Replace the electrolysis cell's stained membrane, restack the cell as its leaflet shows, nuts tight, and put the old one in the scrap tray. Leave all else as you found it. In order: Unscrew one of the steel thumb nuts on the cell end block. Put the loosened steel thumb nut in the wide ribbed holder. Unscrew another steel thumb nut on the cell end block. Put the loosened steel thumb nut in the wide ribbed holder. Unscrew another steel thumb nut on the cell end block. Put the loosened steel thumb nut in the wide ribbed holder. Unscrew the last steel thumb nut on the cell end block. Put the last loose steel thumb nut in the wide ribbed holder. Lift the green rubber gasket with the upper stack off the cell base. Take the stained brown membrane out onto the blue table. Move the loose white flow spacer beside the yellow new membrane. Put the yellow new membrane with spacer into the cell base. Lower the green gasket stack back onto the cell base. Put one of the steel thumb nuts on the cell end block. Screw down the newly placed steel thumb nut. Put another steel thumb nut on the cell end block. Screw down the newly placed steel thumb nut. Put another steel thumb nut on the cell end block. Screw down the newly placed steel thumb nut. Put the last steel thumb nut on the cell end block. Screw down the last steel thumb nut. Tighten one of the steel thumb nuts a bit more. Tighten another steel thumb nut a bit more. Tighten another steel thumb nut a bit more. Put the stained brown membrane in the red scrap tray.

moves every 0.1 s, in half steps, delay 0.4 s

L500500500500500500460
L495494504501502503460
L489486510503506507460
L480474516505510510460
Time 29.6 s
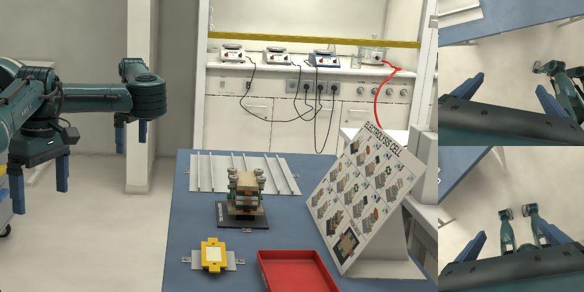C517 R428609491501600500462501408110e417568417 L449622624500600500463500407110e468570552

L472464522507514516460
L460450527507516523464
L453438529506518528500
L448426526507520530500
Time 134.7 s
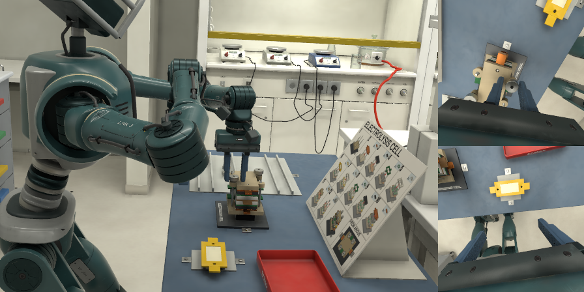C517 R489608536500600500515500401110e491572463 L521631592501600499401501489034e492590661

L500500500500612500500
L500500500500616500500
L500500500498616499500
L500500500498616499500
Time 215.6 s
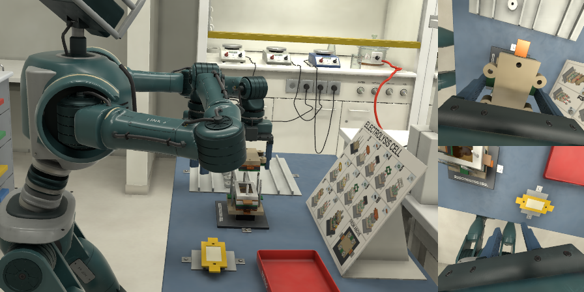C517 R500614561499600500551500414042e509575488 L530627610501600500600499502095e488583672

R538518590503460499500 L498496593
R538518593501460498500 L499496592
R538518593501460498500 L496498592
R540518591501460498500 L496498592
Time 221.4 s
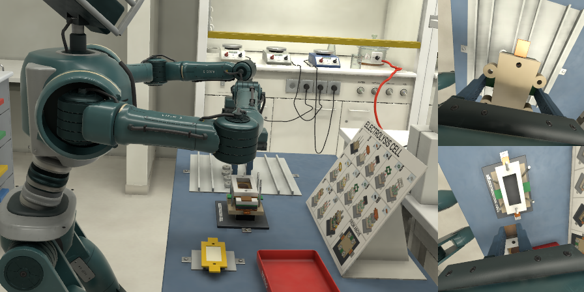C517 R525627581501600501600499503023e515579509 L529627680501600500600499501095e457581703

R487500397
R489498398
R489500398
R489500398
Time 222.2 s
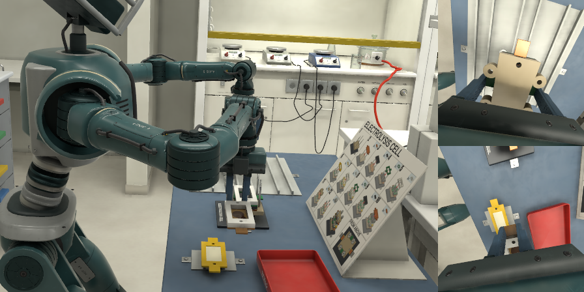C517 R521627538500600500600500503023e497578469 L529627680501600500600499501095e457581703

R492536419
R495556437
R496572462
R497578482 L500496500
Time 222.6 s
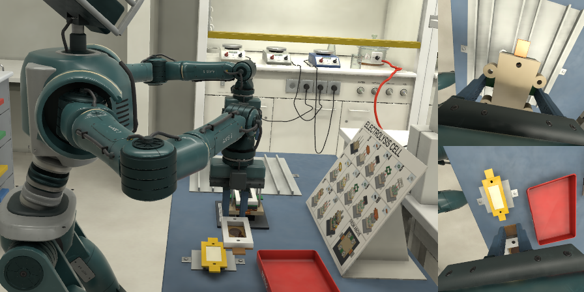C517 R519628518500600501600500503023e480578455 L529627680501600500600499501095e457581703

R499580494
R500576500
R500564500
R500548500
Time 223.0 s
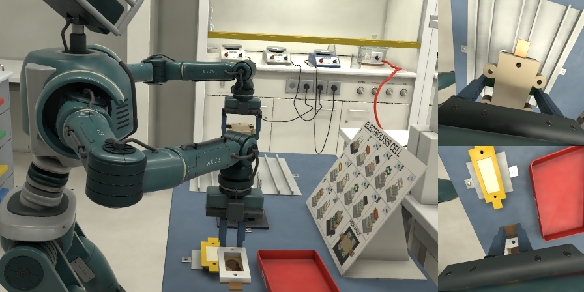C517 R518640506500600500600500503023e468578449 L529627680501600500600499501095e457581703

R500536500
R498526499
R498514499
R500504500
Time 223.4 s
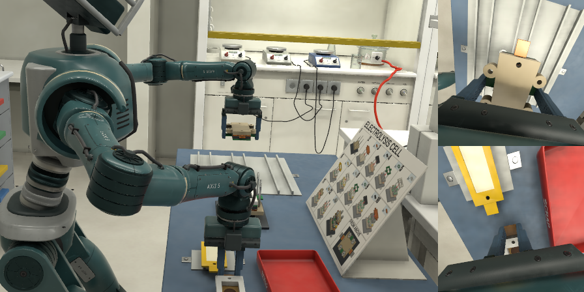C517 R517655506500600500600500503023e470582450 L529627680501600500600499501095e457581703

hold
hold
R500502500502500501540
R500502500502500501540
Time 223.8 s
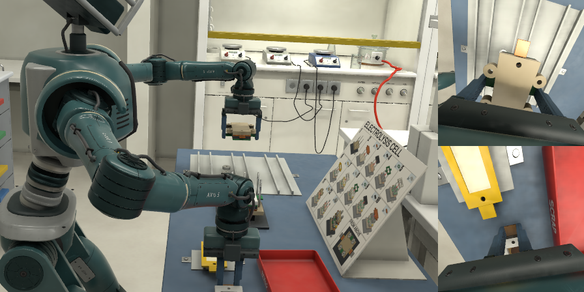C517 R517660506500600500600500503023e470583450 L529627680501600500600499501095e457581703

R502502501500500500540
R502502501500500500540
R500502500500500500537
hold
hold
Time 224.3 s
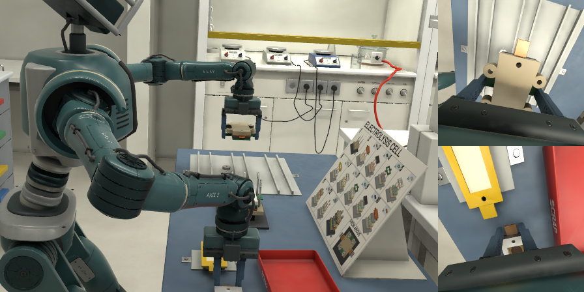C517 R517660506500600500600500503039e470583450 L528627680501600500600499501095e457581703

hold
hold
hold
R500498488
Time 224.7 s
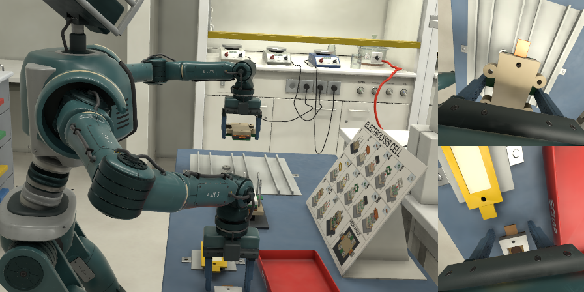C517 R517660506501600500600499503075e470583450 L529627680501600500600499501095e457581703

R502492471
R502490452
R501492439
R500498436
R501500442
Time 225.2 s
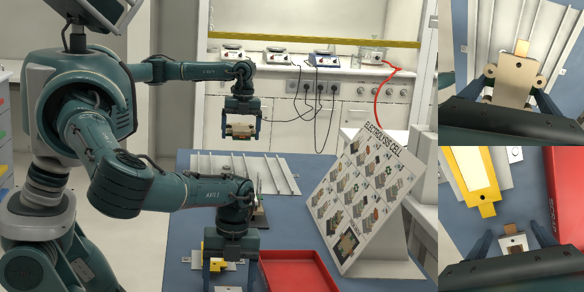C517 R518660504500600500600500503080e470583450 L529627680501600500600499501095e457581703

R502500459
R501500479
hold
hold
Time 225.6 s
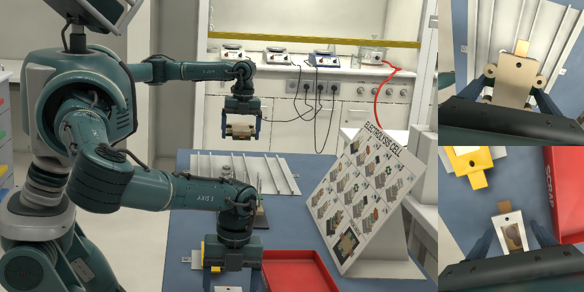C517 R518658492500600500600500503080e463580447 L529627680501600500600499501095e457581703

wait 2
R499500502500500500460
R499500502500500500460
R500500500500500500460
R500500500500500500460
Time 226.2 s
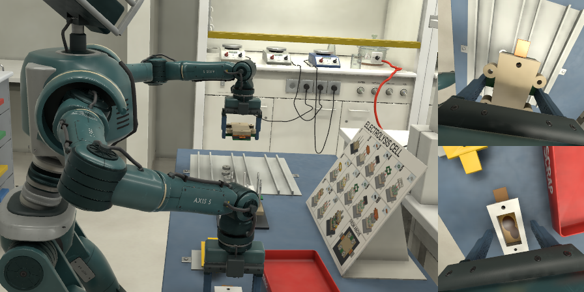C517 R518658488500600500600500503080e460579446 L529627680501600500600499501095e457581703

R500500500500500500460
R498500499500500500490
R498488499500500500490
R498468499500500500490
